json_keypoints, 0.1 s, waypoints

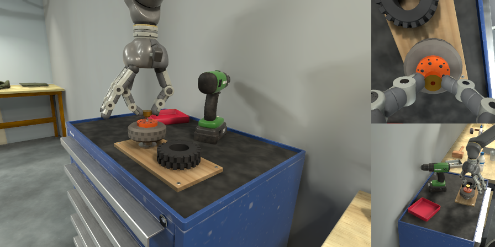R 457 -270 117, 0 0 -100, -37 93 0, 20, tips 0 -23 175, 30 106 171, 0 20 178, -30 106 171. Base. Camera -114 -358 240, 96 -3 -27, -2 -100 4
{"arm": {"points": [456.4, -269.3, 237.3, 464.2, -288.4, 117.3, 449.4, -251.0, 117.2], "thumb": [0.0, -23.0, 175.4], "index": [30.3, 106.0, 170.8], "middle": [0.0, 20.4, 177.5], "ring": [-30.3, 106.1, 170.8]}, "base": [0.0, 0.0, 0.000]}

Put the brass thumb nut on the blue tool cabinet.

{"arm": {"points": [456.9, -270.1, 236.9, 461.5, -281.9, 116.9, 451.9, -257.4, 117.0], "thumb": [0.0, -14.2, 172.0], "index": [30.3, 99.8, 174.5], "middle": [0.0, 4.8, 171.4], "ring": [-30.3, 99.7, 174.7]}, "base": [-0.1, 0.0, -0.001]}
